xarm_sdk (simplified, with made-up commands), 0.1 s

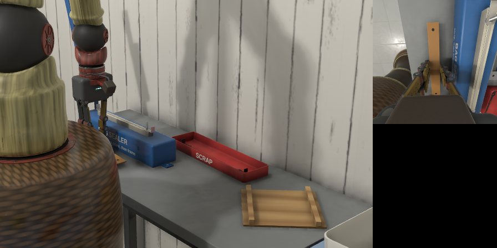R 316 323 30, 0 0 -100, 99 13 0, 27. Camera -273 -989 576, 52 79 -33, 84 -55 0
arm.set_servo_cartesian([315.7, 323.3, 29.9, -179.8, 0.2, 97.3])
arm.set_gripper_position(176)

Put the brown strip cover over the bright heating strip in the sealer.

arm.set_servo_cartesian([316.2, 323.4, 48.5, -179.9, 0.2, 97.3])
arm.set_gripper_position(139)
